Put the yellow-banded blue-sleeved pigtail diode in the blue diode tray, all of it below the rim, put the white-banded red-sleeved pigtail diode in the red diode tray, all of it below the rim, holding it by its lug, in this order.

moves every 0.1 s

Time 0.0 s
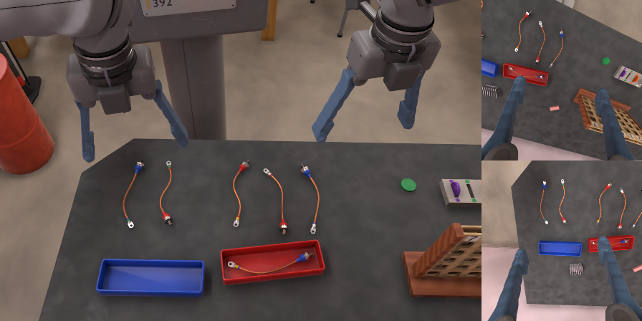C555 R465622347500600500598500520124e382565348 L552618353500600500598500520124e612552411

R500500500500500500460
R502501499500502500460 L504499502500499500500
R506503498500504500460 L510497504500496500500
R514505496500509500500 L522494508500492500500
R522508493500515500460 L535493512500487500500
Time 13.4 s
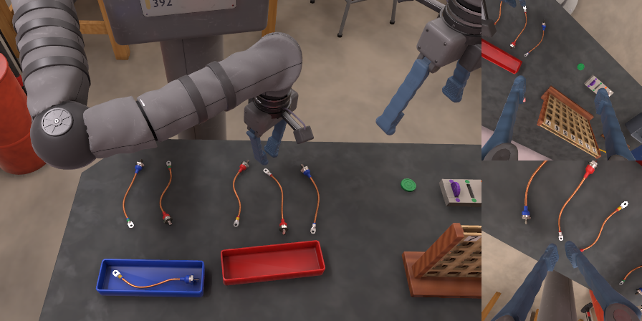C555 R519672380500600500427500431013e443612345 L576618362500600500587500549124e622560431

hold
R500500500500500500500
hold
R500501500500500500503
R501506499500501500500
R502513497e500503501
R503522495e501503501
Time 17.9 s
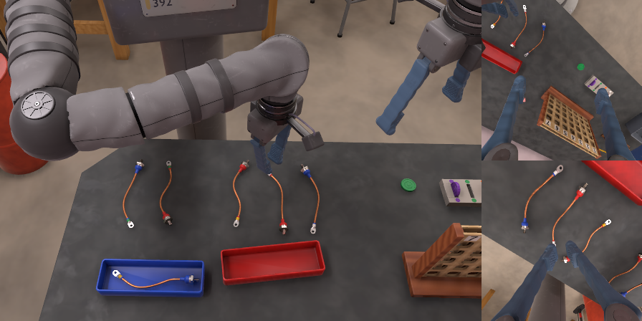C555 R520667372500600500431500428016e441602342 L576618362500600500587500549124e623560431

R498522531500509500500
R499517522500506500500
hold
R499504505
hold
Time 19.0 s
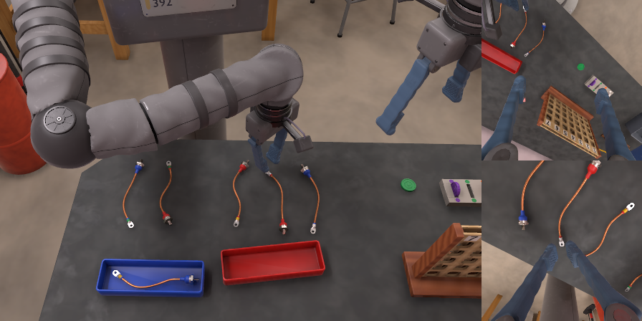C555 R520678378500600500426500432016e443611345 L575618362500600500587500549124e623560431

R502527498500499500500
R501522499
R500516499
R500511500
R500506500
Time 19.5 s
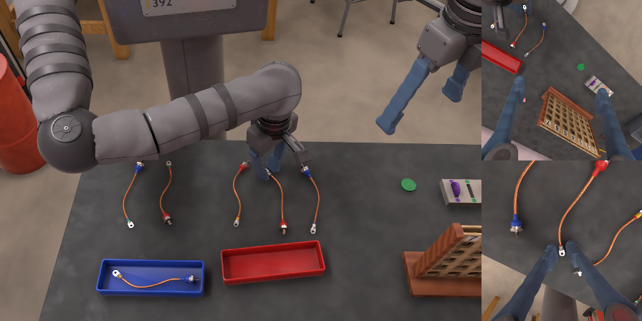C555 R520685378500600500427500432016e443617346 L575617362500600500587500549124e623560431

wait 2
R500507500500500500492
R500507500500500500492
R500507500500500500492
hold
R500507500500500500493
hold
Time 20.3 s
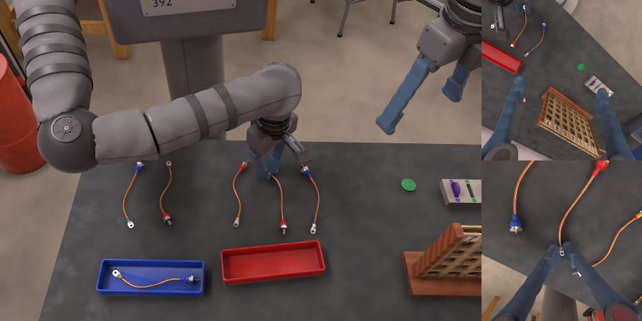C555 R520686378500600500427500432006e443617347 L575617362500600500587500549124e623560431

hold
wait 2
R500502500
R500496500
R500486499
R500473496
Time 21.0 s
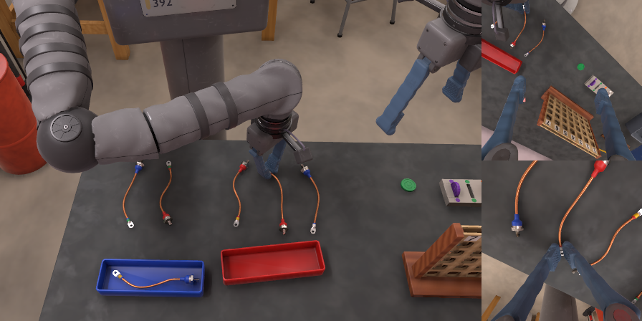C555 R520683378500600500427500432005e443616346 L575618362500600500587500549124e623560431

R500464489500498500500
R500461480500496500500
R501460468500492500500
R501460458500488500500
R501463449500483500500
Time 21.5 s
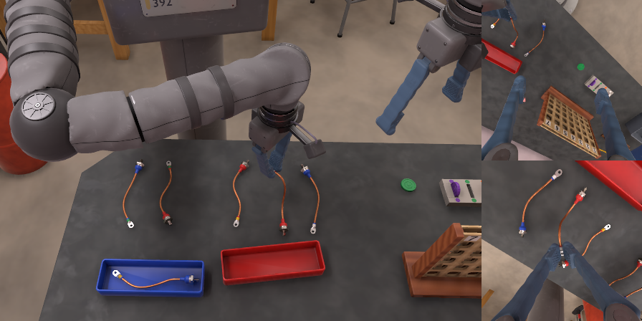C555 R521666366500600500435500424005e441603342 L576618362500600500587500549124e623560431

R501467446500481500500e490467493
R501473449500479500500e492472495
R501477456500479500500e495476497
R501477465499479500500
R502474472499479500500
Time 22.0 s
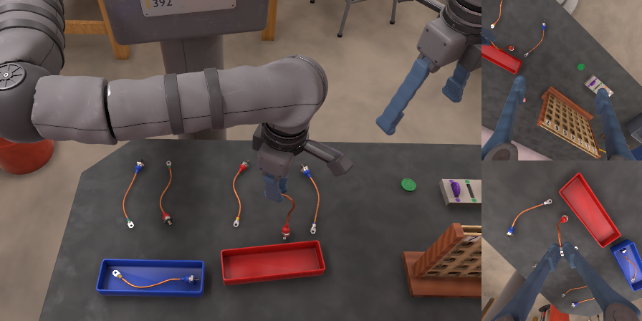C555 R521654346500600500461500408005e438590340 L575618362500600500587500549124e623560431

R505471476499479500500
R509469476500479500500
R513471474500479500500
R516475472500479500500
R517482472499480500500
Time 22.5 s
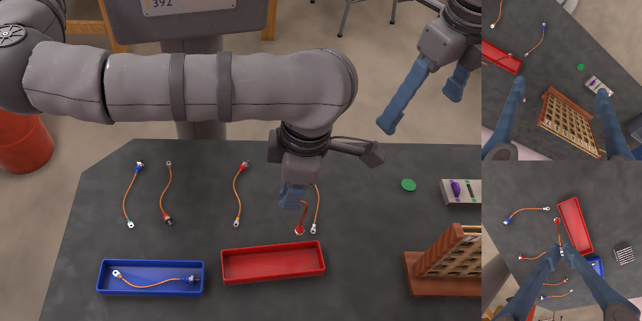C555 R526642335499600500493500400005e442578341 L575618362500600500587500549124e622560431

R517488473499481499500
R514494477499485499500
R511498482499489499500
R507500489499493500500
hold
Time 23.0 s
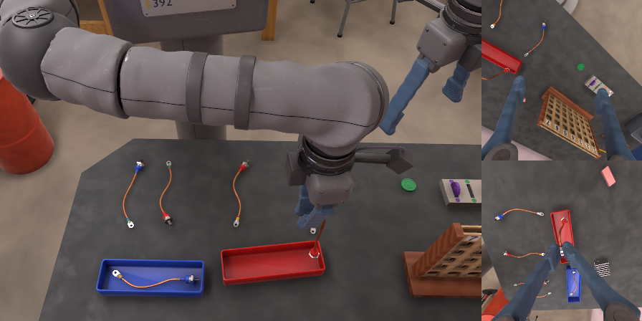C555 R531640326500600500512500401005e449575344 L575618362500600500587500549124e622560431

R501500498500499500500
hold
hold
hold
hold
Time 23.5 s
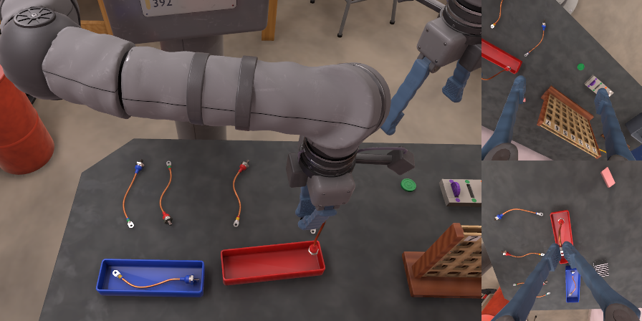C555 R531640326500600500512500401005e450575344 L576618362500600500587500549124e623560431

R500507500
R500515500
R498528499
R493536498
R482536497e482525492
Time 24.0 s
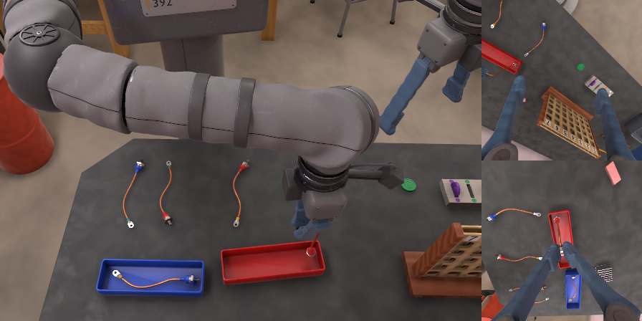C555 R530650326500600500512500401005e449579344 L576618362500600500587500549124e623560431

R471531497
R461529495
R456530495
R455536495
R457540496
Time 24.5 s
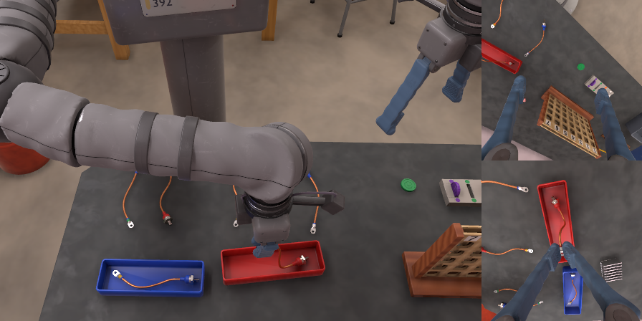C555 R513664324500600500512500401004e433588339 L575618362500600500587500549124e623560431

R464544497501500501500
R473544497
R483539498
R490533499
R495523499
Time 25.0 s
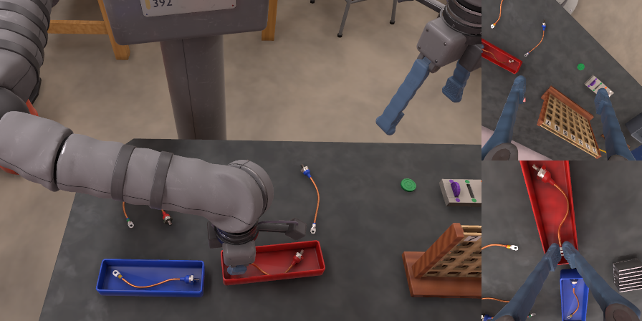C555 R503681323500600501512501401004e424598339 L575618362500600500587500549124e623560431

R497515499
R499508500
hold
R500501500
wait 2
R500500500500500500510
R500500500500500500507
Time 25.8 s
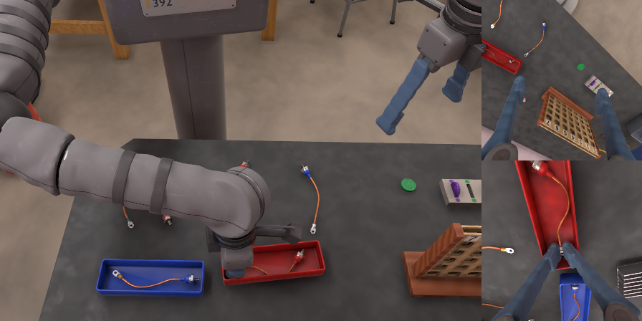C555 R503684322500600500512500401005e423601339 L576618362500600500587500549124e623560431

hold
hold
hold
hold
R500496500
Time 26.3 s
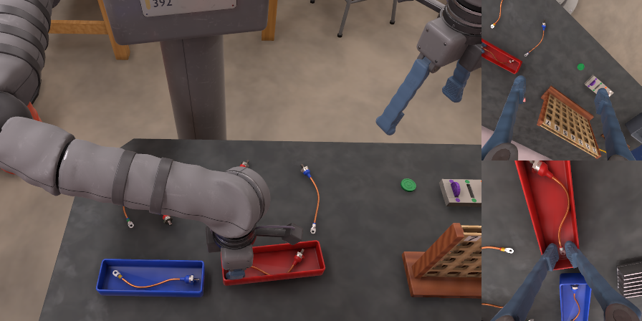C555 R503684322500600500512500401013e423601339 L575618362500600500587500549124e623560431

R500489500
R500477500
R499463501e494481498
R496451505
R493442510
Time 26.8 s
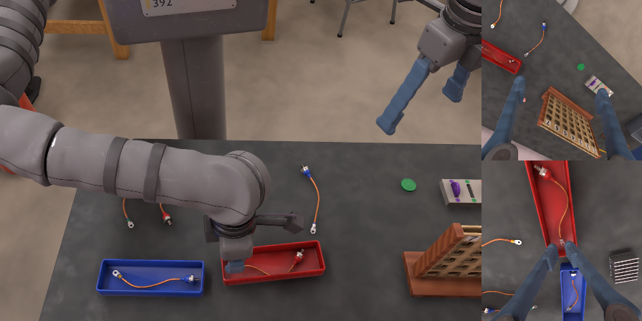C555 R502673323500600500512500401013e421594338 L576618362500600500587500549124e623560431

R489439515500500500500
R486439519
R485447519
R487460516
R492476510
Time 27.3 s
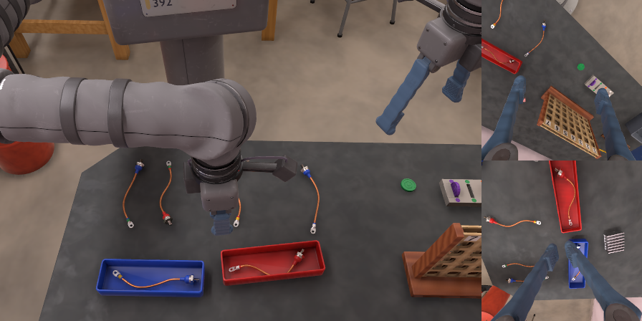C555 R497648330501600499512499401013e413579338 L575618362500600500587500549124e623560431

R496489506
hold
hold
hold
hold
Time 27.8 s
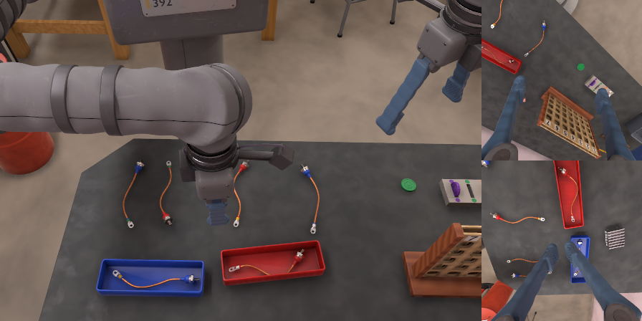C555 R496646331500600500512500401013e413578339 L575618362500600500587500549124e623560431

hold
hold
hold
hold
hold
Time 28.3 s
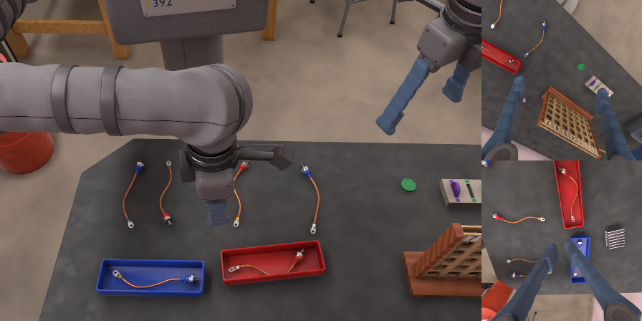C555 R496646331500600500512500401013e413578339 L575618362500600500587500549124e623560431

done
